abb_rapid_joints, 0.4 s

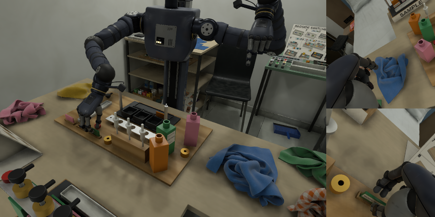R joints 77 12 -85 61 43 -69 68, 712 -59 851, 0 0 -100, 98 -19 0, 17, tips 15 31 124, 23 63 126, 6 62 125, -10 40 66, -21 39 60. L joints 14 81 28 114 85 -98 20, 413 450 1129, 0 0 -100, -100 0 0, 72, tips 15 12 123, 15 -105 124, 6 -44 74, -10 -40 67, -21 -38 60. Torso joints 648. Base. Camera 1227 435 1357, -80 -31 -52, -38 92 3
T_ROB_R: MoveAbsJ [76.5,12.0,-84.9,61.2,43.1,-68.8,67.9], vmax, fine, tool0;
T_ROB_R: g_MoveTo 16.8;
T_ROB_R: Set_thumb [14.9,30.8,124.1];
T_ROB_R: Set_index [23.3,62.9,125.6];
T_ROB_R: Set_middle [6.0,62.5,125.2];
T_ROB_R: Set_ring [-9.8,40.0,65.8];
T_ROB_R: Set_little [-21.5,39.1,59.6];
T_ROB_L: MoveAbsJ [14.1,81.5,28.2,114.3,84.9,-97.9,20.3], vmax, fine, tool0;
T_ROB_L: g_MoveTo 71.9;
T_ROB_L: Set_thumb [15.1,12.3,123.0];
T_ROB_L: Set_index [14.9,-105.4,123.6];
T_ROB_L: Set_middle [6.0,-43.8,74.1];
T_ROB_L: Set_ring [-9.7,-40.3,66.5];
T_ROB_L: Set_little [-21.2,-38.5,59.9];
Set_torso [648.1];
Set_base [0.0,0.0,0.0];

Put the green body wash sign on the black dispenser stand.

T_ROB_R: MoveAbsJ [76.0,11.8,-85.0,60.7,42.7,-68.2,68.0], vmax, fine, tool0;
T_ROB_R: g_MoveTo 14.3;
T_ROB_R: Set_thumb [14.9,32.9,124.1];
T_ROB_R: Set_index [23.3,59.8,125.6];
T_ROB_R: Set_middle [6.0,60.0,125.2];
T_ROB_R: Set_ring [-9.8,40.4,65.7];
T_ROB_R: Set_little [-21.3,39.1,59.3];
T_ROB_L: g_MoveTo 72.1;
T_ROB_L: Set_thumb [15.0,12.0,123.1];
T_ROB_L: Set_index [14.8,-105.7,124.2];
T_ROB_L: Set_middle [5.7,-43.7,74.0];
T_ROB_L: Set_ring [-9.7,-40.4,66.5];
T_ROB_L: Set_little [-20.7,-38.5,60.4];
